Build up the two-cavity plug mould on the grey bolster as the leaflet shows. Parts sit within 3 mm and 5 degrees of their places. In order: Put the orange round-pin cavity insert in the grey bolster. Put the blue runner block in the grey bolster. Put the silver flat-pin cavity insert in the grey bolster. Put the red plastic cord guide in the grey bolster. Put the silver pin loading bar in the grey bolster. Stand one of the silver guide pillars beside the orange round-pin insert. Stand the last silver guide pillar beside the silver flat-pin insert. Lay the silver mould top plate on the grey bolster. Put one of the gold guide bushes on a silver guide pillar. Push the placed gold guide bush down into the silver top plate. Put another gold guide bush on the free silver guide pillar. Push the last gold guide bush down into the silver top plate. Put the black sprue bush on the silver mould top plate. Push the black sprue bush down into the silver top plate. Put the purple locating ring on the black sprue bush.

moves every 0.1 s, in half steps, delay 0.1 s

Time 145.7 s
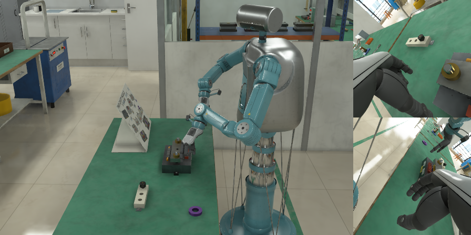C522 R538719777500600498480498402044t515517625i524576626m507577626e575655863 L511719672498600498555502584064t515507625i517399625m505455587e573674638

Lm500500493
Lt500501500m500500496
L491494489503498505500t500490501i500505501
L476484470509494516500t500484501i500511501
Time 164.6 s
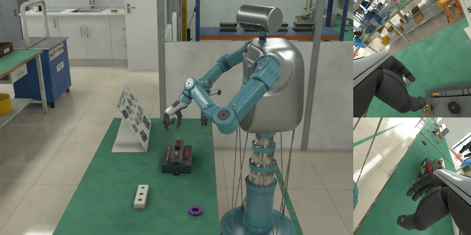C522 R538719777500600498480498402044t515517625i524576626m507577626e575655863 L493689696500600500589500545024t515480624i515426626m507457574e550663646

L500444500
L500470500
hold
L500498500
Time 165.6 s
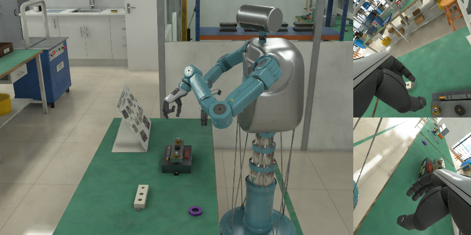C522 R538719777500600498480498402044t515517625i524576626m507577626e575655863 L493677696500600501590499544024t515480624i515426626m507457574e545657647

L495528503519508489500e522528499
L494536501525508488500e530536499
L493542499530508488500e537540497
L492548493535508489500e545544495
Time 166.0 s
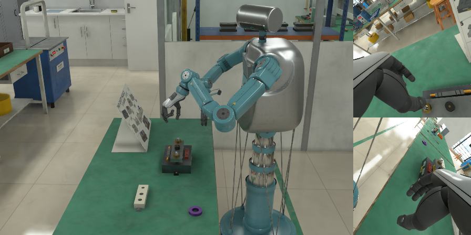C522 R538719777500600498480498402044t515517625i524576626m507577626e575655863 L492682698508599514591487539024t515480624i515426626m507457574e550662646

L491550484539506492500e556548493
L492554470543502494500e565548493
L492556454543498499500e573546491
L494558437542490506500e582544490
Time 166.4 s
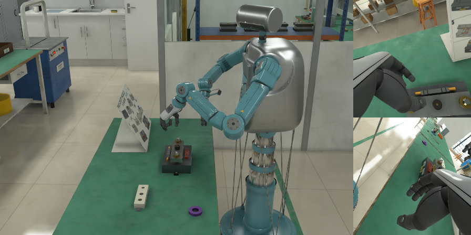C522 R537719777500600498480498402044t515517625i524576626m507577626e575655863 L490692695516590540591471529024t515480624i515426626m507457574e560672645

L498560416540484509500e588540489
L503560392536476514500e594534490
L513560369528470516500e596526491
L524558348518464520500e598518490
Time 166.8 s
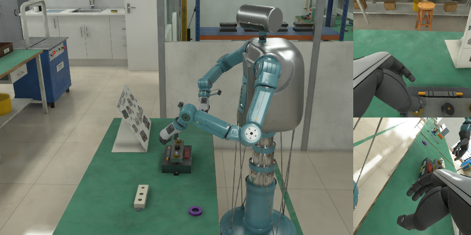C522 R538719777500600498480498402044t515517625i524576626m507577626e575655863 L489704679506575565590468529024t515480624i515426626m507457574e578680643

L538552333510460522500e598510490
L556546323503456521500e595502489
L568538321497456518500
L579530324488458516500
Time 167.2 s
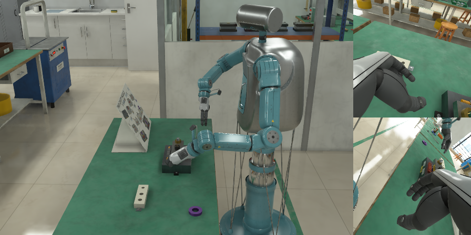C522 R538719777500600498480498402044t515517625i524576626m507577626e575655863 L496715645476567570583477551024t515480624i515426626m507457574e599682641

L585520334485460513500e575488494
L586510352483464510500e565484493
L580500374483468507500e554484494
L567496400485474506500e543486499
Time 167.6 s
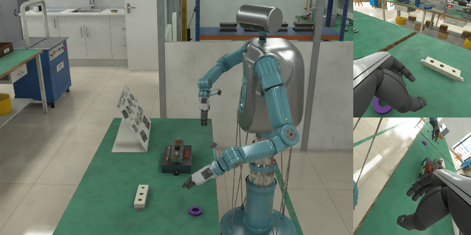C522 R538719777500600498480498402044t515517625i524576626m507577626e575656863 L512720610451569553567491574024t515480624i515426626m507457574e614680639

L551496427489482504500e530488499
L533496456492488502500
L516498479
hold
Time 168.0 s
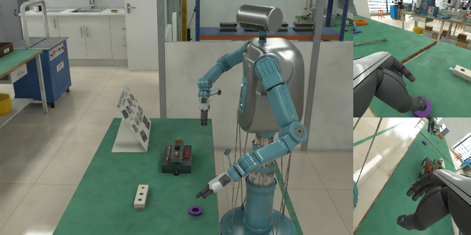C522 R538719777499600498480498402044t515517625i524576626m507577626e575655863 L523719592442571539555500583024t515480624i515426626m507457574e621677638

hold
hold
hold
L502528499t501504500i500497500
L503556498t501509500i500491500
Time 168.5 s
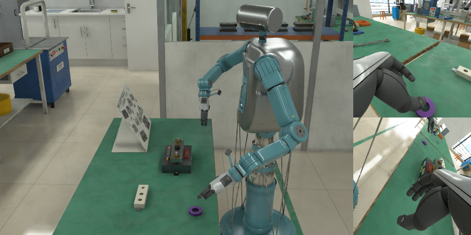C522 R538719777500600498480498402044t515517625i524576626m507577626e575655863 L524719592442572538555500584024t515480624i515426626m507457574e621677639

L501572502t500514500i500486500
L496568505
L495544503
L498516501
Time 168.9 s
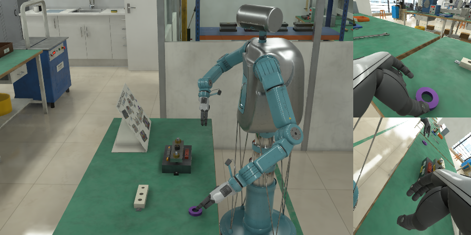C522 R538719777500600498480498402044t515517625i524576626m507577626e575655863 L524732592442572539555500584043t515492624i515413626m507457574e617681641

L500502500
hold
hold
L486518508499500498500
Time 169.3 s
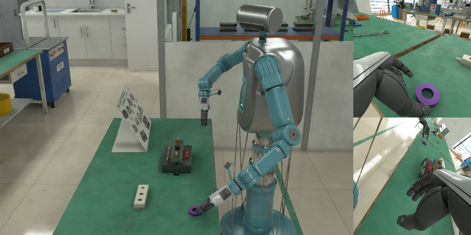C522 R538719777500600498480498402044t515517625i524576626m507577626e575655863 L524734592442572538555500584046t515495624i515411626m507457574e615681642

L472534516
L468540521
L471534519
L484520512498500501500
